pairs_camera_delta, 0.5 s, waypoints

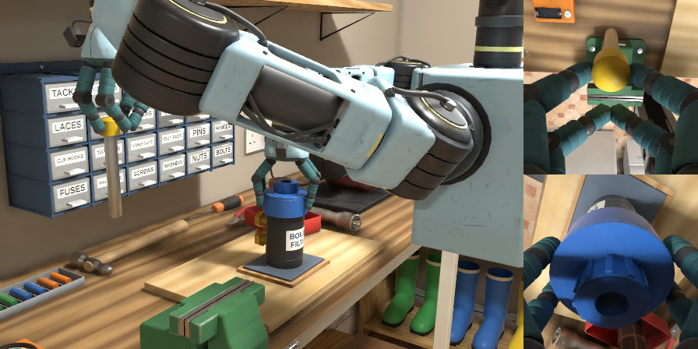R 47 47 1108, -1 97 25, -99 -5 16, 74, tips 19 -44 131, 19 46 131, -19 46 131, -19 -45 131. L -195 -71 788, -1 97 25, 54 -20 82, 22, tips 18 19 131, 19 -19 131, -19 -6 127, -19 6 127. Base. Camera 474, 1 -97 -24

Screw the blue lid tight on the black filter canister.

R: position x=+0 y=+1 z=+1 rotation rx=-0.7 ry=+63.5 rz=+16.3 grip=-19 thumb thumb_x=+0 thumb_y=+30 thumb_z=-5 index index_x=+0 index_y=-44 index_z=-10 middle middle_x=+0 middle_y=-44 middle_z=-10 ring ring_x=+0 ring_y=+43 ring_z=-10 | L: position x=+0 y=-1 z=+0 rotation rx=+0.0 ry=+0.0 rz=+0.1 grip=-15 thumb thumb_x=+0 thumb_y=-14 thumb_z=-5 index index_x=+1 index_y=+20 index_z=-8 middle middle_x=+0 middle_y=+6 middle_z=-3 ring ring_x=+0 ring_y=-6 ring_z=-3 | base forward=+0 left=+0 turn_left=+0.0
